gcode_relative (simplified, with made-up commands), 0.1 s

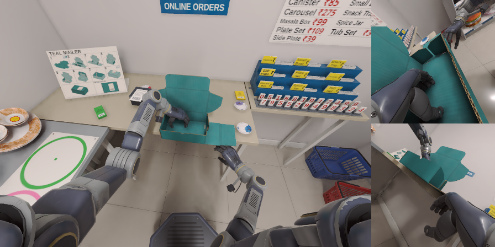R 462 -184 780, 60 33 -73, 64 36 68, 42, tips 15 19 124, 21 75 126, 4 75 125, -12 75 121, -27 77 109. L 595 36 867, 3 0 -100, -10 99 -1, 59, tips 15 -9 124, 21 -83 125, 4 -82 125, -13 -83 122, -28 -86 109. Base. Head 0 50. Camera 106 -1 1471, 64 0 -77, 0 -100 0

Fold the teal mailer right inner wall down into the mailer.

T1 G91 G1 X0.9 Y0.8 Z0.5 A0.1 B0.1 C0.2 S41.6
T2 G91 G1 X0.0 Y0.0 Z0.0 A0.0 B0.0 C0.0 S55.0
